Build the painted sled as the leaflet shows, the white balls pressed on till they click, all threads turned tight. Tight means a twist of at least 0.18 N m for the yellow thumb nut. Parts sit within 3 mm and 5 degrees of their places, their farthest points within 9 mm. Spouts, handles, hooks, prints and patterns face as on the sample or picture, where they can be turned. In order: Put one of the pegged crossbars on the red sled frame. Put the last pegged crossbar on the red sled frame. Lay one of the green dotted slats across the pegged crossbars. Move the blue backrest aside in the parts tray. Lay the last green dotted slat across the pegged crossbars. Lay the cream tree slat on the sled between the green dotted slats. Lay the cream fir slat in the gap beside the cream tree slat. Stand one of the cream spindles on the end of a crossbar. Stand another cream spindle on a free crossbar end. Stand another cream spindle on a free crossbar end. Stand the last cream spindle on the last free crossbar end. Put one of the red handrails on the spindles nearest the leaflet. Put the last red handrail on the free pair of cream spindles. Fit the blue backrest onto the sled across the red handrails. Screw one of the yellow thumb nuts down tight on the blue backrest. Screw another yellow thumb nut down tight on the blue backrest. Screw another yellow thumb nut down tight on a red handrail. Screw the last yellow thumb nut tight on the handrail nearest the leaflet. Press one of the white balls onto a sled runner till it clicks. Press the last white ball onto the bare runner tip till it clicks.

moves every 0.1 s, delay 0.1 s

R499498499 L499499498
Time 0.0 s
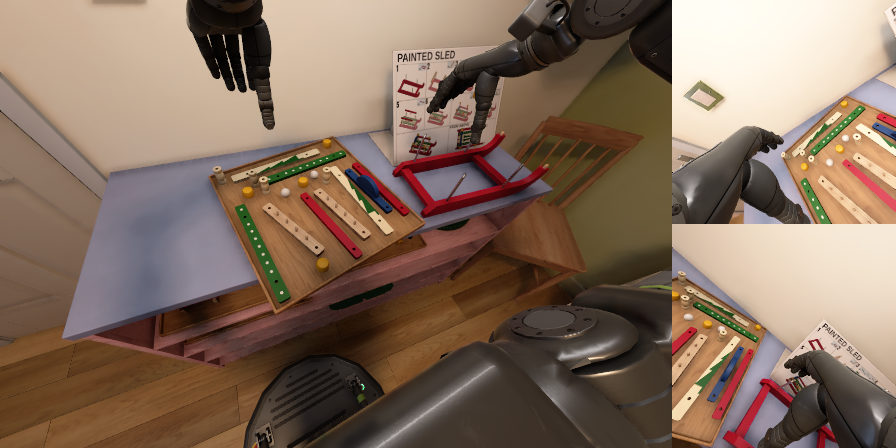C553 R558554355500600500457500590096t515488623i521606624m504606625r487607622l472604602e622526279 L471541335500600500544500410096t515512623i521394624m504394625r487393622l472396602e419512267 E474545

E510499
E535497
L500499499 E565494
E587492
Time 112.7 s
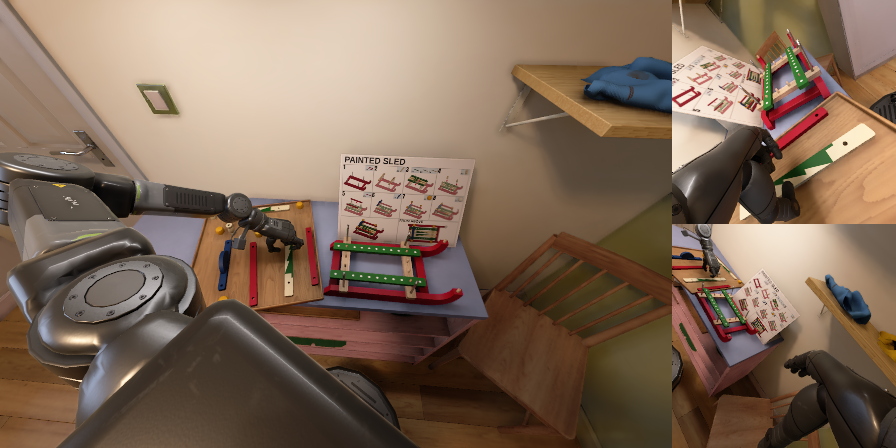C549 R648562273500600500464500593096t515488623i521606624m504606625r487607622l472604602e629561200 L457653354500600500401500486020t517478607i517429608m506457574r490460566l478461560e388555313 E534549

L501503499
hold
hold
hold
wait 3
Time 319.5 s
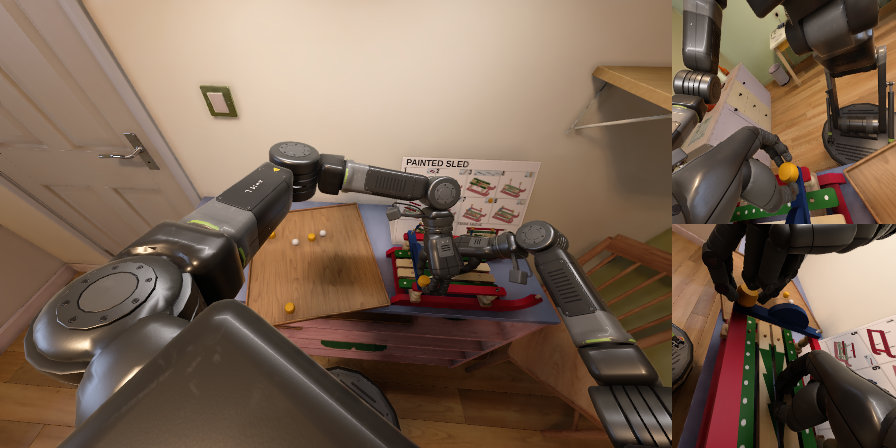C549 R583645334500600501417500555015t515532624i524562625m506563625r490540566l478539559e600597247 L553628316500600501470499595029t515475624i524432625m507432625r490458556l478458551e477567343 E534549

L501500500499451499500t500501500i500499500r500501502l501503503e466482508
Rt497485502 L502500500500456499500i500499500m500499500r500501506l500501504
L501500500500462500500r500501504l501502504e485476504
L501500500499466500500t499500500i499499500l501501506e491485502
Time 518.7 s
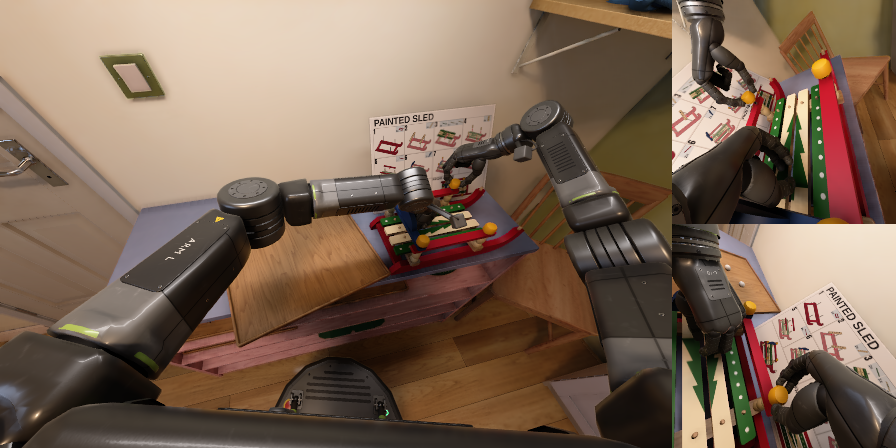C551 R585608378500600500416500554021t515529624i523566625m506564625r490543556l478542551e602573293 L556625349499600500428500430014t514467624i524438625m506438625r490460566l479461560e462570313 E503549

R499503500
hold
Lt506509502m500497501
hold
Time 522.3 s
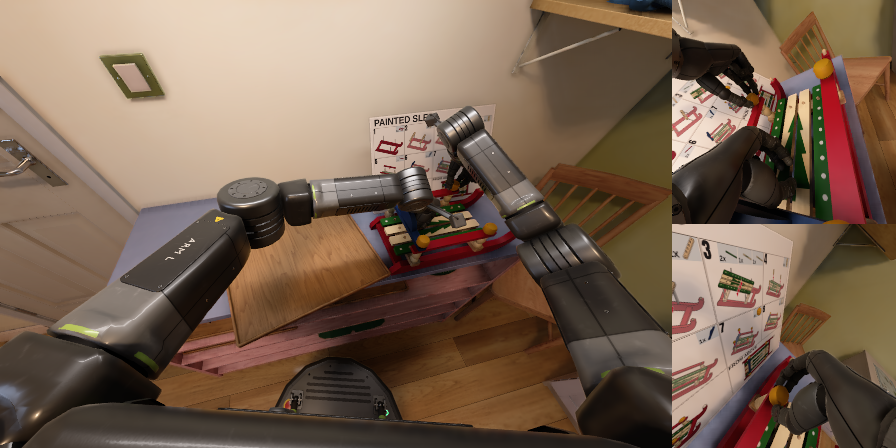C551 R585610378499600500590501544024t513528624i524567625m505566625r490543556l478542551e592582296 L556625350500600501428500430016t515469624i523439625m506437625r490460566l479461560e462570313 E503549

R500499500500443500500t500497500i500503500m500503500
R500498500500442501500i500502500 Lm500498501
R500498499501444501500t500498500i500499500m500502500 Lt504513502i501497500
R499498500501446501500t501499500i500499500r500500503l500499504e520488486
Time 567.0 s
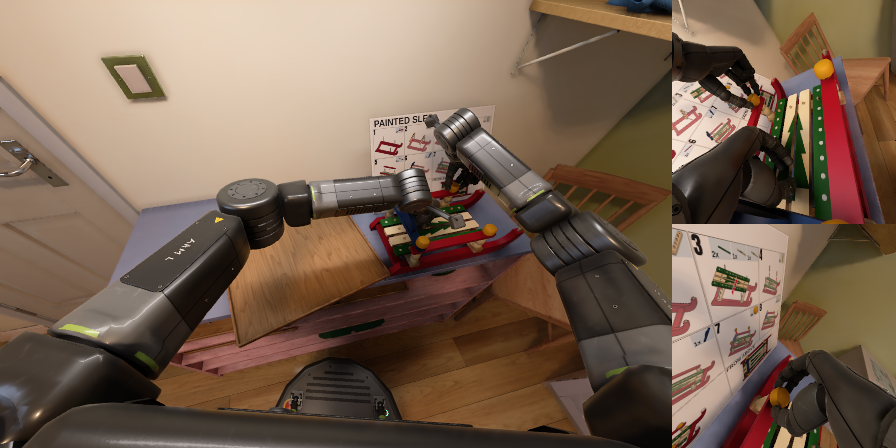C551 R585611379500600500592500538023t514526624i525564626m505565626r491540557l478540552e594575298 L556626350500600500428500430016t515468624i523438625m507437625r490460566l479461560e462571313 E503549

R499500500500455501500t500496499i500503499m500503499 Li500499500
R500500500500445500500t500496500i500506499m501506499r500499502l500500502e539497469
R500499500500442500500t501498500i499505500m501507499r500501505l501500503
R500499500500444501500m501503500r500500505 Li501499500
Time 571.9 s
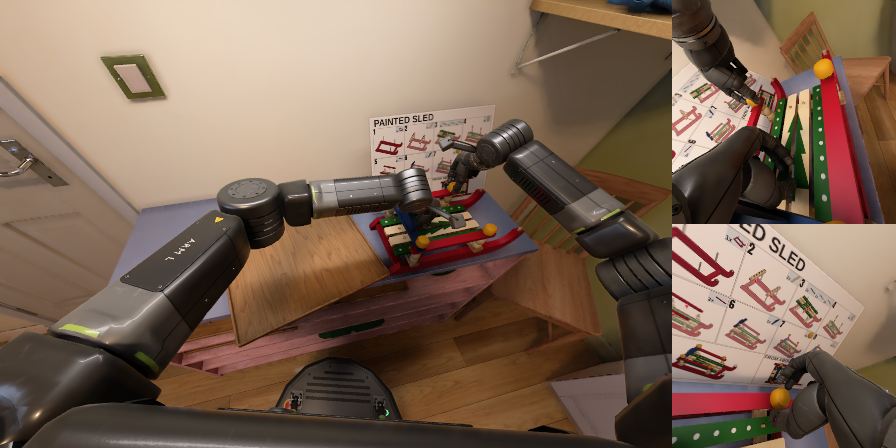C551 R585611379500600498517501599034t514522624i524571626m506571626r490540562l478540556e612573284 L556626350500600500428500430016t515469624i524438626m507438625r490460566l479461560e462570313 E503549

R500500500500454500500 Lt503509503
R501499501500455500500 Li500499500
R499499501500454501500r500500501l501500501
R500500501500454501500 Lt503509502
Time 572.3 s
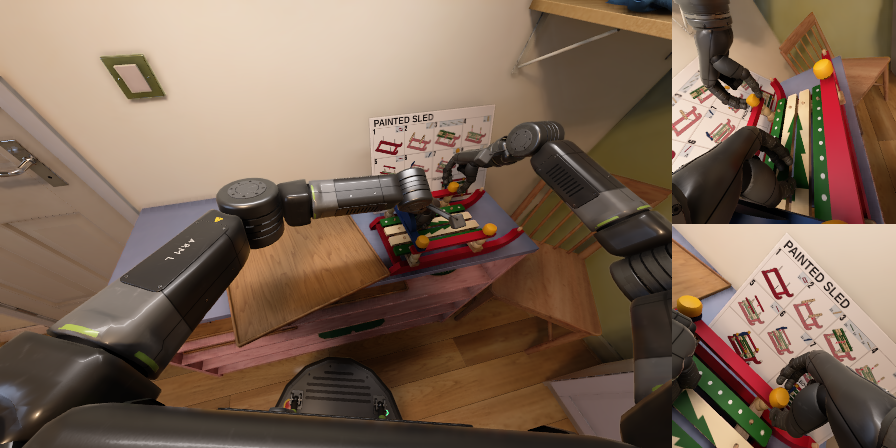C551 R585611378501600499452501588033t514523624i524570626m506571626r490540565l478540558e613571284 L556625349500600500428500430016t515468625i523438625m507437626r490460566l479461560e462570313 E503549

R499500501501464500500
R499500501501480500500l500499501 Lt502510501
Lm499500500
hold
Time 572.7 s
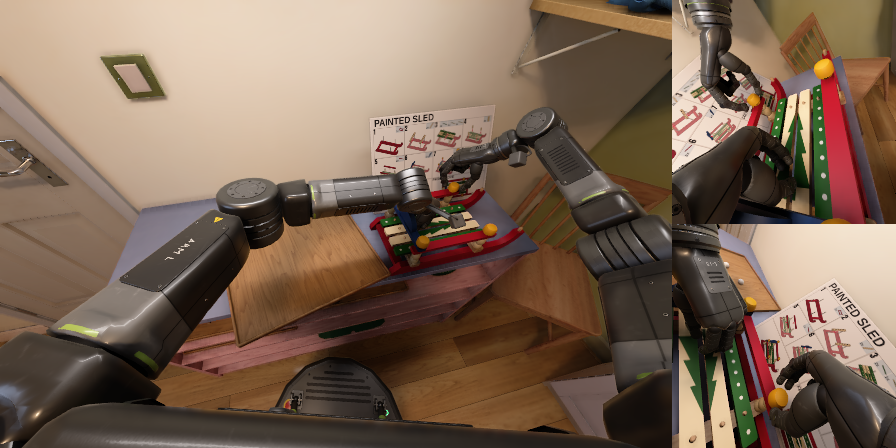C551 R585611378500600500416500554033t515523624i524570626m506571626r490540566l479539559e605570292 L556625349500600500428500430016t515468625i524437625m507437626r490460566l479461560e462570313 E503549

hold
R499499500500501499500t500503500i500496500m500497500 Lt502509502
R499499500500503500500t500505500i500494500m500494500
R499499500500507500500t500505500i500493500
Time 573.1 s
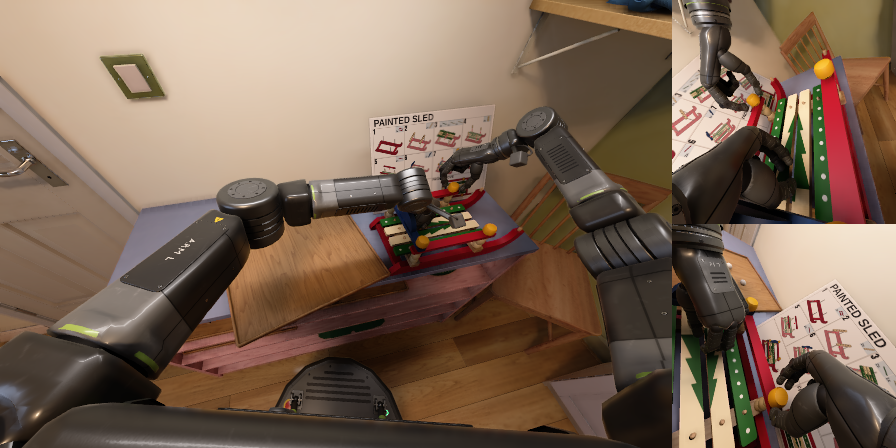C551 R585611379500600500416500554032t515524624i524569626m506571626r490540566l479539560e604569292 L556625349500600500428500430016t515469624i523438625m506438625r490460566l479461560e462570313 E503549

R500500500500514500500t501500500i500493500m501494500 Lt502508502m501499500
R499500500500527500500t500499500i500493500m501494500
R500500500500539500500i500499499m500494499e523501476
R500500499500545500500m500494500 Li501499500
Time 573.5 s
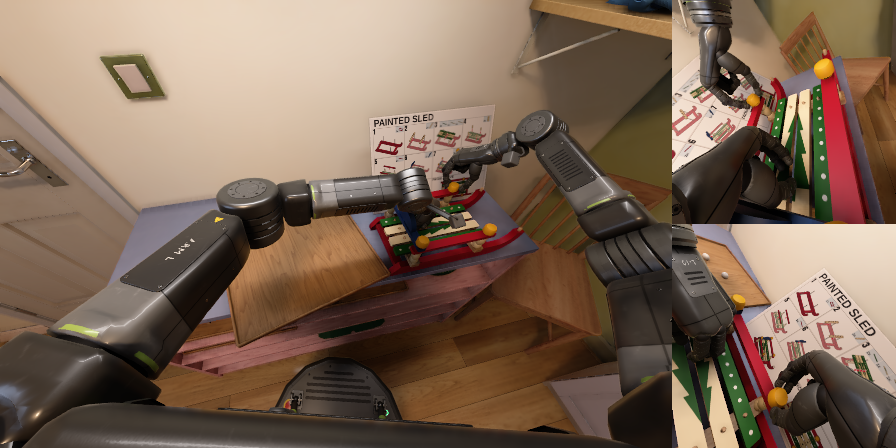C551 R585611379500600500429501571024t514524625i524563626m507563626r490540566l479539560e609571288 L556625349500600500428500430016t515469624i523438625m506438625r490460566l479461560e462570313 E503549

R500500499500546500500t502513497i498492497m499495497r500500499l500500499e512502486
R499500499500547500500t503524493i497485496m499489495r500500497l501500498
R499500500499547500500t504533488i497481494m499484491l501501497 Lt502508502i500499501
R499500500499548500500r500500497
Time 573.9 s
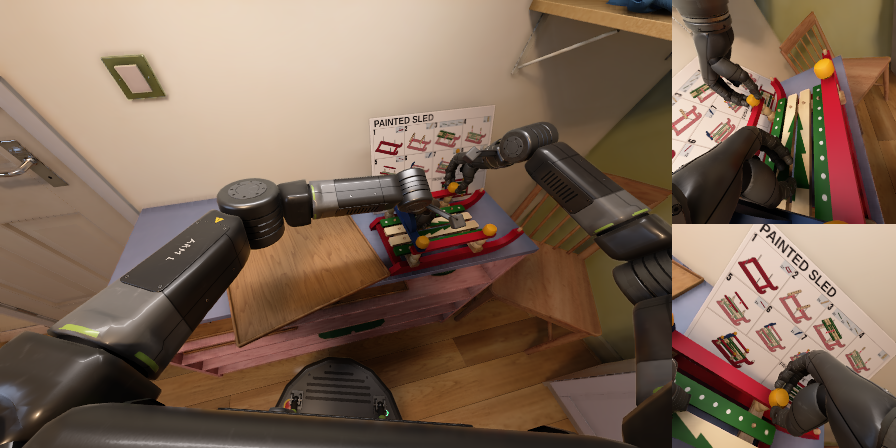C551 R585611379500600500487500599021t514526624i524561626m506562626r490540565l479539559e614572282 L556625349500600500428500430016t515469624i524438625m507437625r490460566l479461560e462570313 E503549

R499500500500549500500t504530489r500500497l501500497
R499500500500551499500r500500497l500500498
R499500500499551499500r500500497l500500498
R498500500499550500500r500500497l500500498e465499530
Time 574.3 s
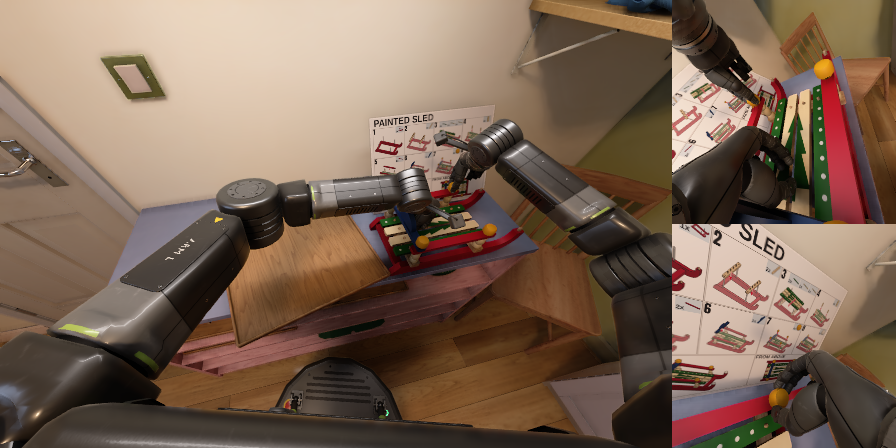C551 R585611379499600500554500584019t513527624i525560626m507562625r490540562l479539555e608573288 L556625350500600500428500430016t515469624i524438625m507437625r490460566l479461560e462571313 E503549

R498500500499550500500
R498500499499538499500t506530489r500501497l500501498 Lt502507502
R497500499498519499500
hold
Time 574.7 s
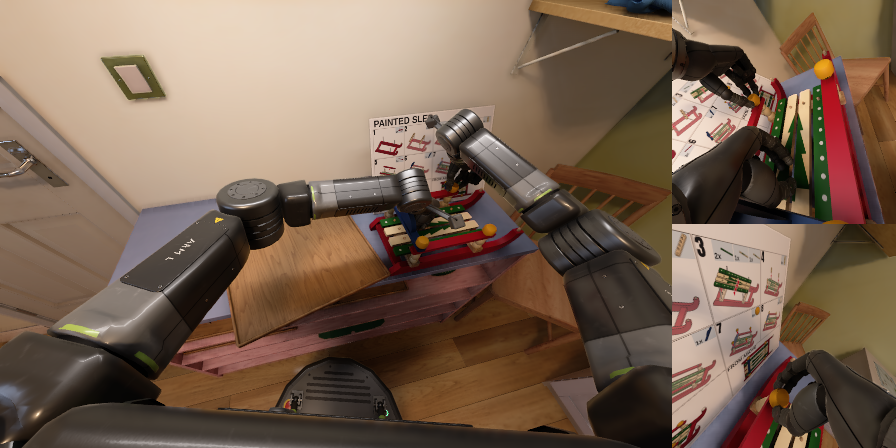C551 R586611379500600501594500534019t512527624i525560626m507563625r490540559l479540553e595573298 L556626350500600500428500430016t515469624i524438626m507437625r490460566l479461560e462571313 E503549

Rt508530488r499501499l500501499
Li500498500
R499499500500500500500
Rt507530489i495482493r500501499l500501499
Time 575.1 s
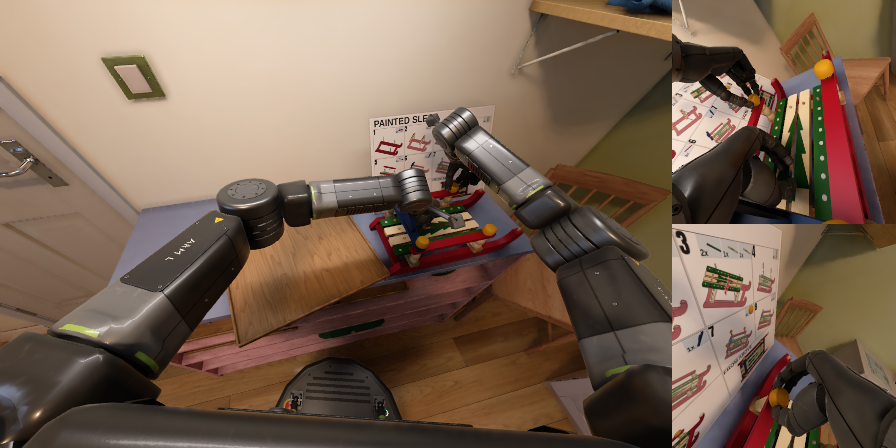C551 R586611379500600500595500530019t513528624i525560626m507563626r490541557l478541552e593573299 L556626350500600500428500430016t515468624i524438626m507437625r490460566l479461560e462571313 E503549

hold
hold
R498500500499499500500t506525492i497485495m499487495r500501500
R498500500499496501500t502510498i499494498m500495498
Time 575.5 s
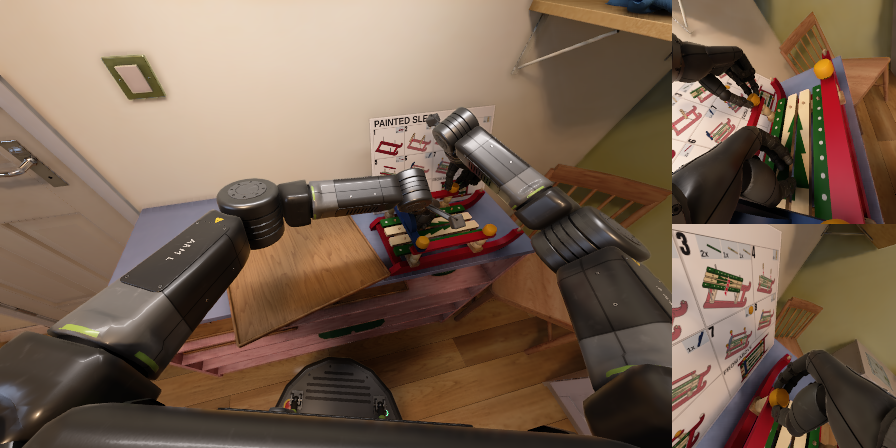C551 R586611379500600501595500530019t513527624i524561626m507562625r490542556l478542551e594573299 L556626349500600500428500430016t515468624i524437625m507437625r490460566l479461560e462571313 E503549

R498500500499489501500t500499500i501500500m500501500r500499500
R498500500500481500500t500499500i500501500r500499500
R498500501500467500500t499498500i500501500m500502500 Li500500501
R498500501500455500500t499498500i499501500m500502500 Lt501509501
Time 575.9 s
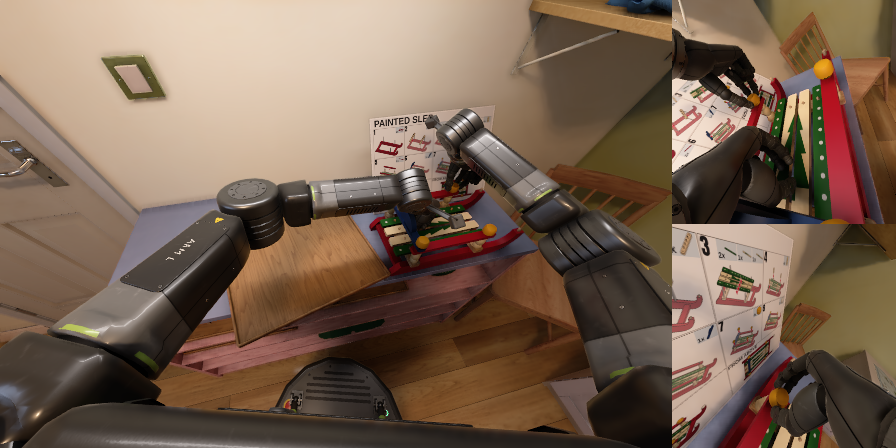C551 R586611379500600500590500544023t514526624i525563626m506564626r490542556l478542551e597574297 L556626349500600500428500430016t515468624i524437625m507437625r490460566l479461560e462571313 E503549

R499500500500448501500t499495499i499505499m500504499r500500501l500499501e535497472
R500500499500447500500t501495500i499509499m500506499r500499502l500500503 Li500499500
R500499500500448500500t501498500i500507499r500499506l500499503
R499499500500449501500t502501500m500503500r500499505l501498506 Lt502506502i501497500
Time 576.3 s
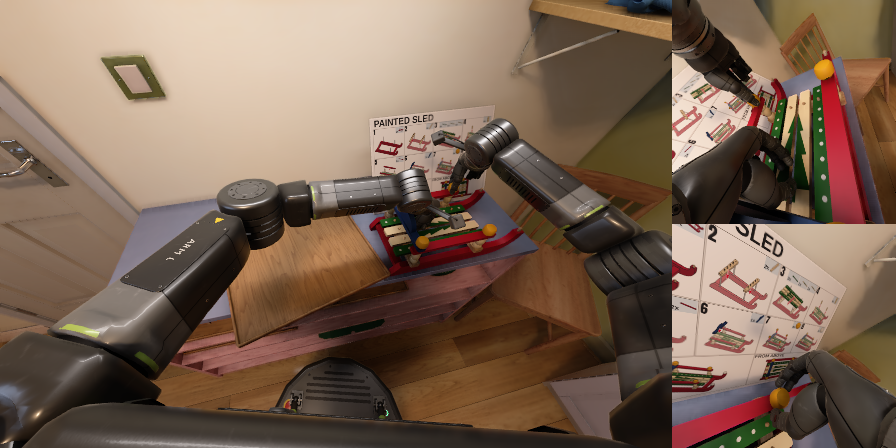C551 R585612379500600499541501591031t513522624i524567626m506568625r490541557l478541552e610573286 L556626350500600500428500430017t514470624i523439625m507437625r490460566l479461560e462571313 E503549

R500499500500451501500t501502500m500500501l501498504e511492491
R500499500501454501500t501502500i500499500m500499500r500500502l500500503 Lt502506502m500501500
R501498501501466501500r500500502l500500502
R500499502501483501500r500500502 Lt502507502m499501500
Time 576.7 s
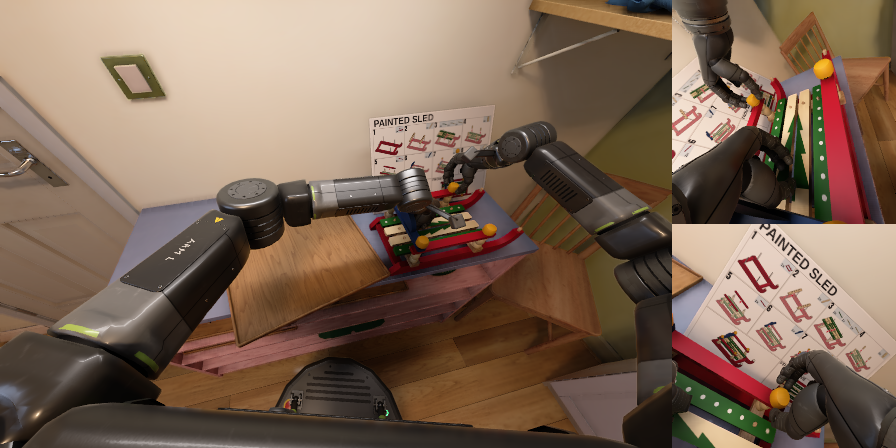C551 R585611378501600499472501596034t515522624i524571625m506571626r490540562l478540557e614571282 L556625350500600500428500430016t515468624i524437625m507437625r490460566l479461560e462570313 E503549

Rr500500502
Rr500500502l501500501
Rr500500502 Li500499501
Rl500499501 Lm501500500
hold
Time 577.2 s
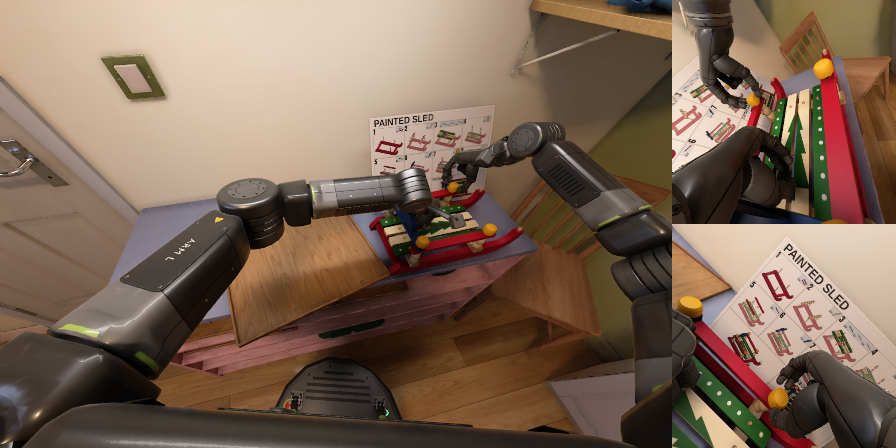C551 R585611379500600500458500591032t515523624i524570625m506570625r490540566l479540559e614571283 L556625350500600500429500430016t515468624i524437625m506438625r490460566l479461560e462570313 E503549

R500501500
hold
Rl501500500
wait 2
Rt500502500i500497500m500497500
Rt500504500i500495500m500495500
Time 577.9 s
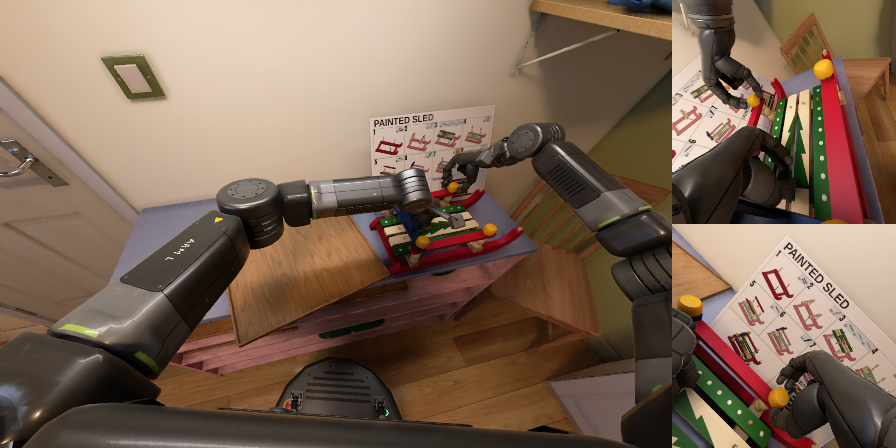C551 R585611379500600500458500591032t515523624i524570625m506570625r490540566l479539560e614571283 L556625350500600500428500430016t515468624i524438626m507438625r490460566l479461560e462571313 E503549

hold
Rt500499500i500495500m500495500 Li500499500
R500500501500502499500i500495500m500495500
R500500501500504499500i500495500m500495500
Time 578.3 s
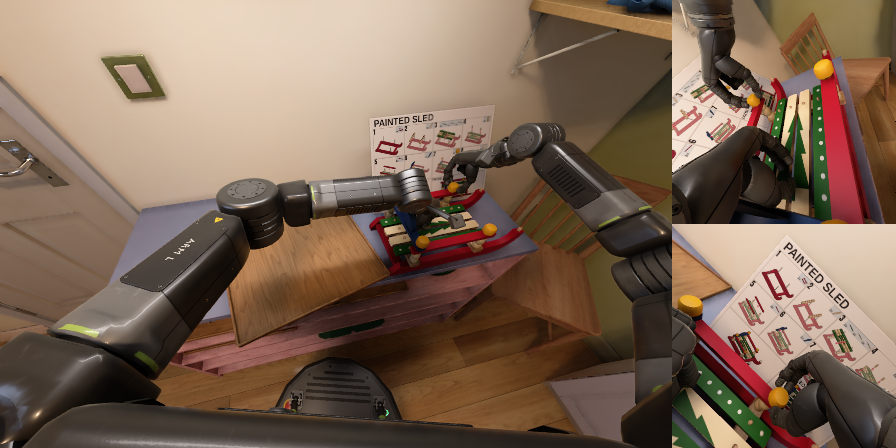C551 R585611379500600500458500591025t515524624i524564625m506565625r490540566l479539560e614571283 L556625350500600500428500430016t515468624i524438625m507438625r490460566l479461560e462571313 E503549

R500500500500507500500t500506499i499497499m500498499
R500500500499511500500t502520495i498492497m499493496r500500498l500500498
R500500500499517500500t503532489i497486494m499487493r500500497
R500500500500520500500t504535486i497482493m499483492l501500497
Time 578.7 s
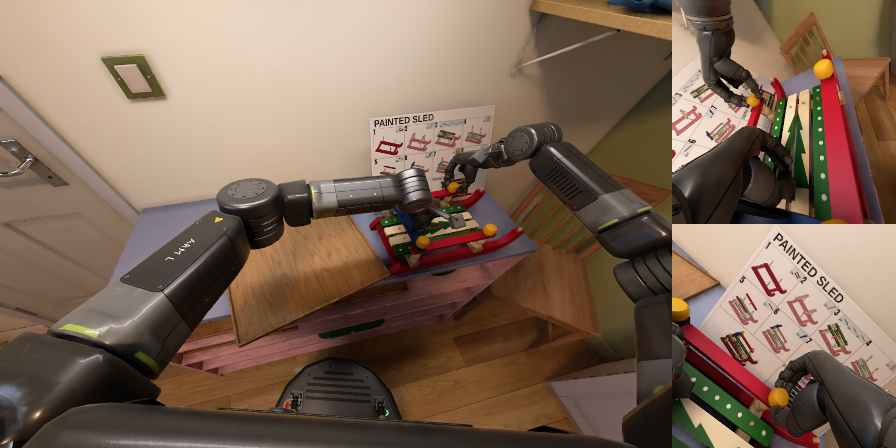C551 R585611379500600499470501595021t514526624i524562625m506563625r490540565l479539559e614571282 L556625349500600500428500430016t515468624i524437625m507438625r490460566l479461560e462571313 E503549

R500500501500521500500t505535486i497481493m499483492r500500497
R500500501500522500500t506535485m499482492r500500497l501501497
R500500501500522500500
R500500501500522500500t508536484r500500497l500500498 Lt502508501
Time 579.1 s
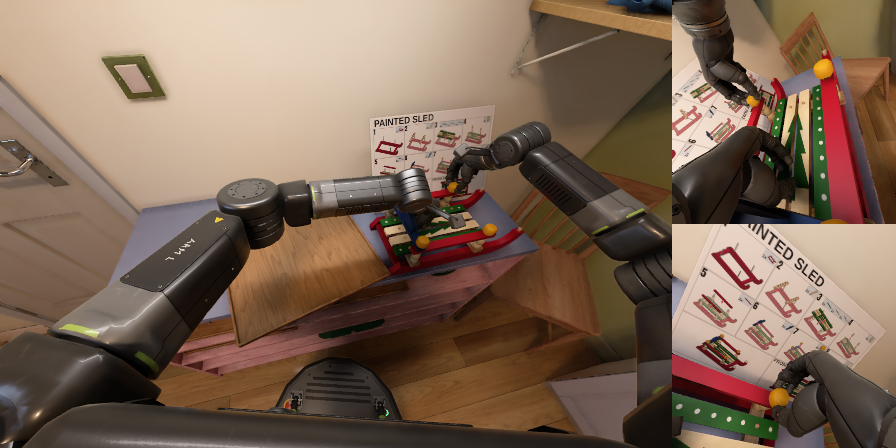C551 R585611379500600500501500600018t512528624i525560625m504561624r490540561l479539556e615571282 L556625350500600500428500430015t515468624i524437625m507438625r490460566l479461560e462571313 E503549

R500500501499522500500r500500497l500500498e495498506
R500500501499522500500 Lt502508502
R500500501499522499500
R500500500500522499500i495482492r500501498l500501498
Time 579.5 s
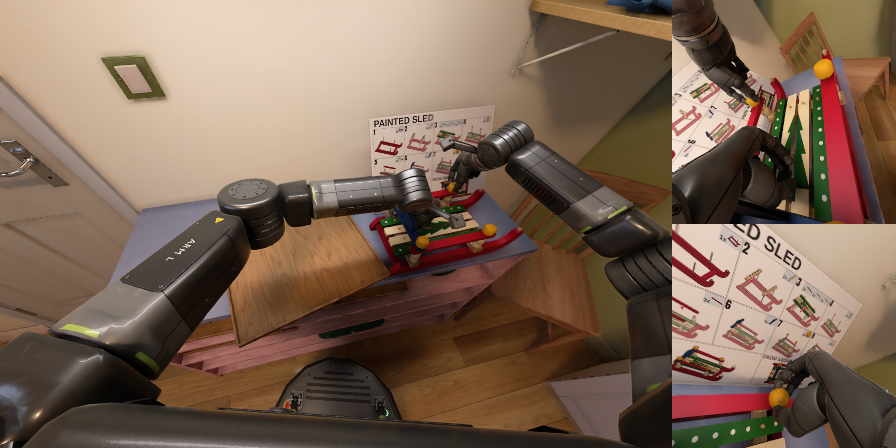C551 R585611379499600500531500595018t512528624i525560625m504561624r491540559l479540553e613571284 L556626350500600500428500430016t515469624i524438625m507438625r490460566l479461560e462571313 E503549

R500500500500522500500
R500500500499522500500
R500501500499517500500t511536484r499501499l500501499
R500501500499511500500
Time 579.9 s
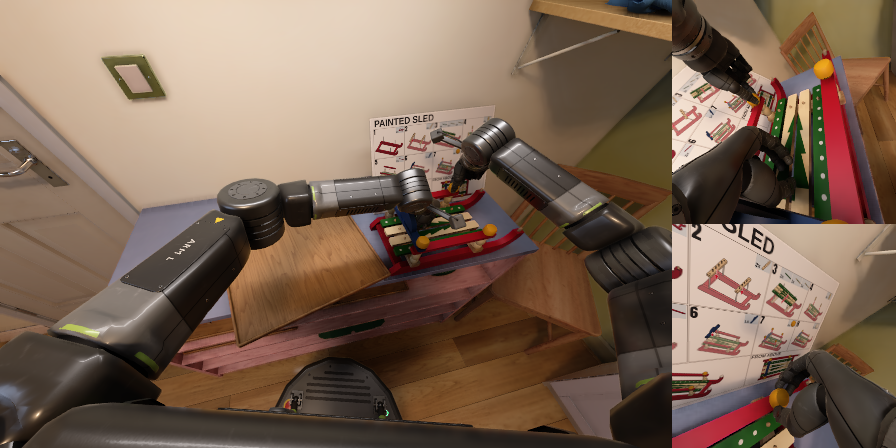C551 R585611379500600500558500581018t510528623i523561625m503561625r491541557l479541551e609572288 L556626349500600500428500430016t515468624i524437625m507438625r490460566l479461560e463571313 E503549

R500500500499508500500
R500501500499508500500r500502499
R500501500499508500500 Li500500501
R500500500499507500500
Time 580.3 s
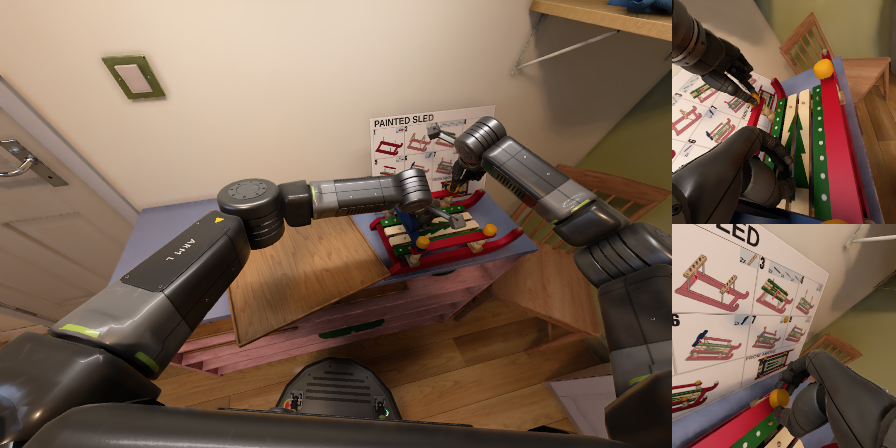C551 R586611379500600500568500574018t510528623i523561625m503561625r490542556l478541551e606572290 L556626349500600500428500430016t515468624i524437625m507438625r490460566l479461560e463571313 E503549

R500501500499507500500
R500501500499508500500 Lt502508501
R500500499499508500500t514536484 Li500499499
R500501499500508500500
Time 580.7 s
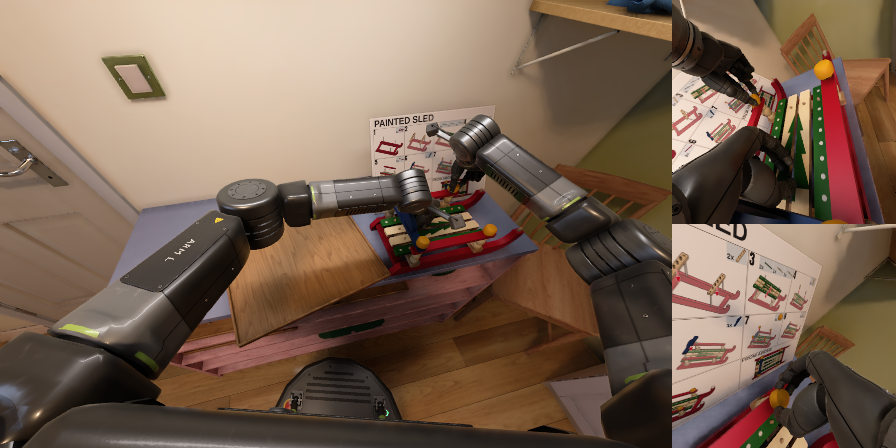C551 R586611379500600500575500567018t510528623i523560625m503561625r490543556l478541551e604572292 L557625350501600500428501430016t515469624i524439626m507438625r490460566l479461560e462571313 E503549

R499499500500500500500
hold
Li501499501
Lm499499501
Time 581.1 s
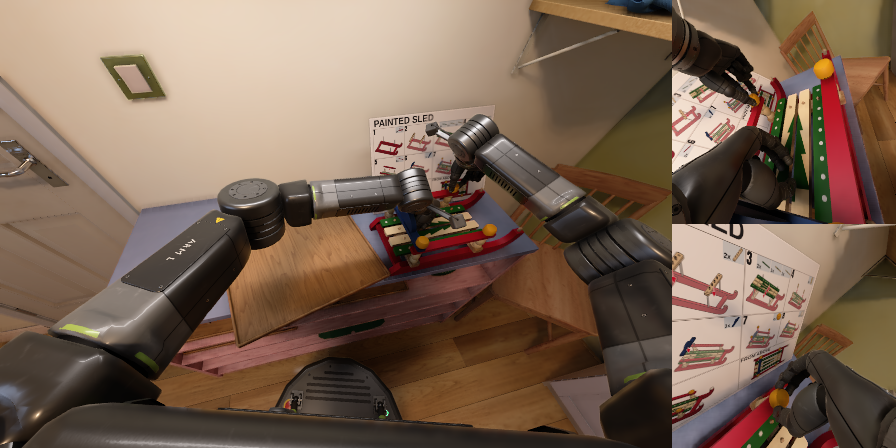C551 R585611379500600500575500566018t511528624i523561625m503561625r490543556l478541551e603573292 L556626350499600500428500430016t515469624i524438625m507438625r490460566l479461560e463570313 E503549

Lt503507502
Rt513536485m502484492 Lt502506502
Rt507518495i499491497m501492497
Rt500499500i499500500m499500500 Li500498501
R499498501i500501500m499501500 Lt502506502
Rt500499500i499502500m499502500
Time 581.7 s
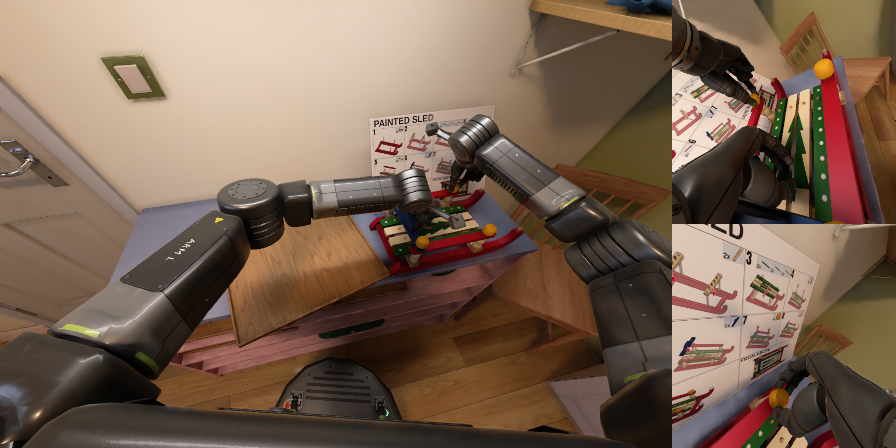C551 R585611379500600500575500566020t511527624i524561625m504562625r490543556l478541551e603573292 L556626350500600500429500430016t515469624i524438625m506438625r490460566l479461560e462571313 E503549

R499498500t501499500i500502500m500502500 Lm501499500
Rt501498500i500503500m499503500 Lt502506502
Rt503494500i500509500m501508500r500499502l501498502 Li500498500
Rt503496500m502507500r500498506l500498505
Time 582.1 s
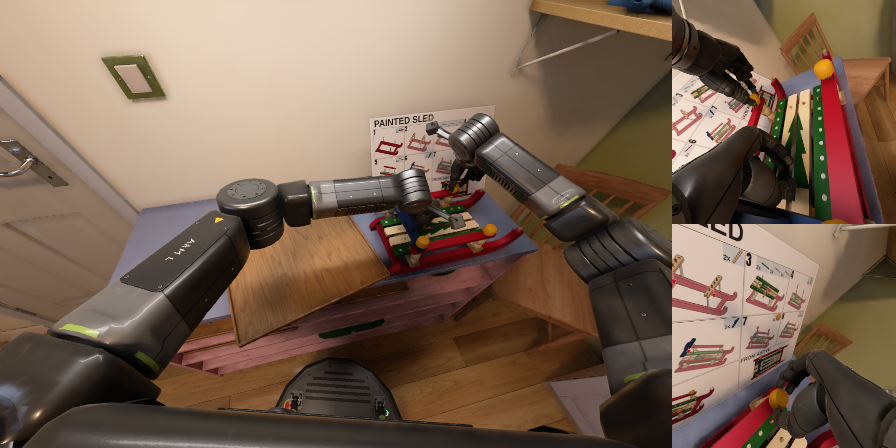C551 R585611379500600500575500566025t511525624i523564625m503565625r490543556l478541551e603572293 L556626350500600500428500430016t515468624i524438626m506437625r490460566l479461560e462571313 E503549

Rt503498500i500506500m503505500r500499505l500499504 Lm500501500
Rm502502500r500499503l500499503 L497516499
Rr500498504l500500502 L498512501
L500507502
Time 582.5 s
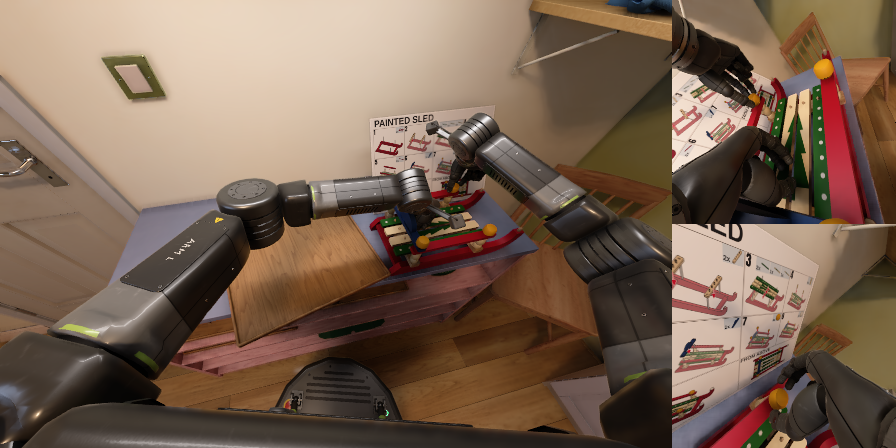C551 R585611379500600500575500566036t514521624i523572625m506571625r490541561l478540555e603572293 L556626349500600500428500430016t515468624i524437625m507437625r490460566l479461560e462571313 E503549

Rl501500502 L501502503t502507501
Rt501501500i501500500r500500502l501500502 L502497503t501506501i500501500
R499498499 L501492501
Rr500501501l500500502 L500488499t499500500
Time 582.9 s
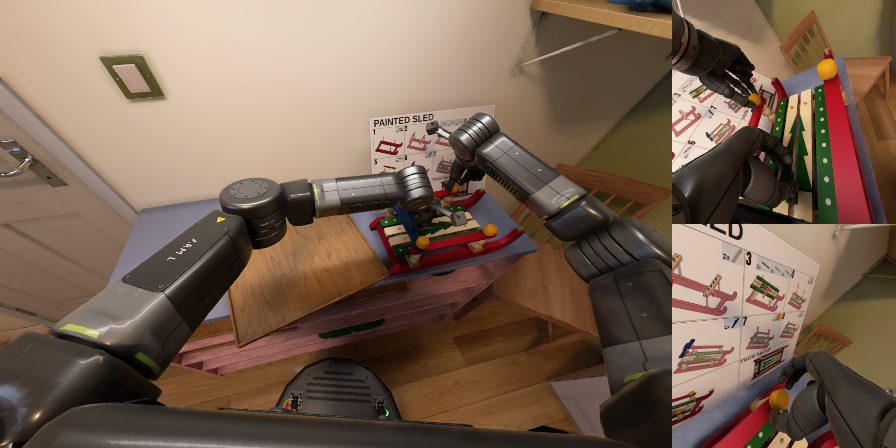C551 R585611378500600500575500566036t514521624i523572625m506572625r490539565l479539558e603572292 L557625350499600499429499430022t517473626i524436626m507438625r490460566l479461560e463570312 E503549

Rr500501501 Lt499495499i500501500
L498496499t499494499
Lt499495499
hold
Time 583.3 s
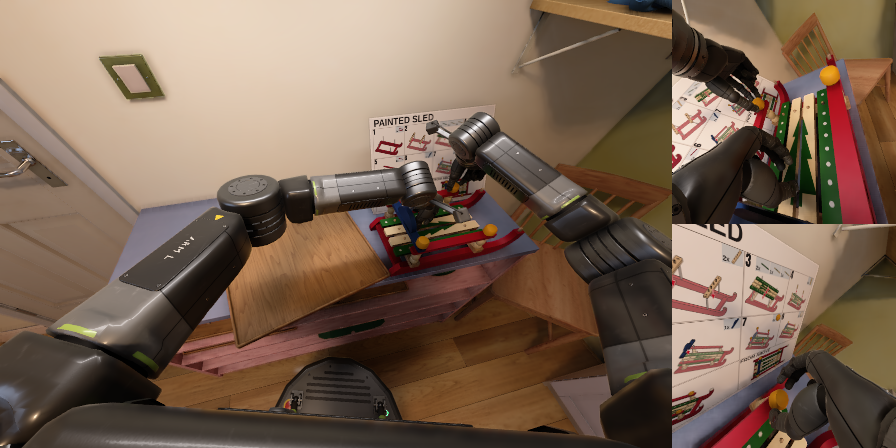C551 R585610378500600500575500566035t515522624i524572625m506572625r490540566l479539559e603572292 L557622350499600500429500430019t516471625i524438626m507438625r490460566l479461560e463569312 E503549

hold
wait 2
L499500498
hold
hold
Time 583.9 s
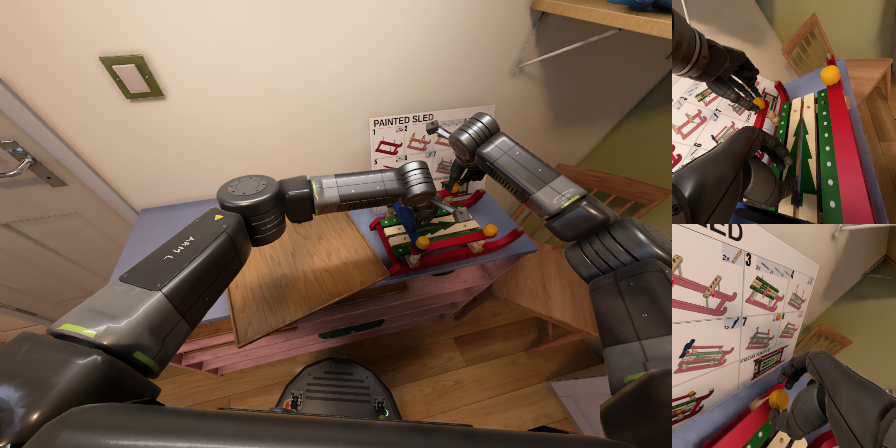C551 R585611378500600500575500566035t515522624i524572625m506572625r490540566l479539559e603572292 L557622350500600500429500430016t515469625i524438626m507438625r490460566l479461560e463569312 E503549

hold
L499487499
L498473499
L495457500
